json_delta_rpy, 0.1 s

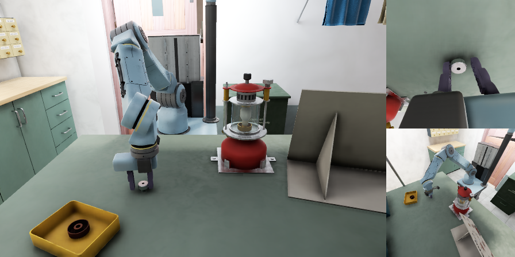R 644 18 21, 1 0 -100, 17 -99 0, 35. Base. Camera 1184 180 405, -92 -7 -39, -6 100 -3

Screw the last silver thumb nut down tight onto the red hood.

{"arm": {"grip": 0.23}}
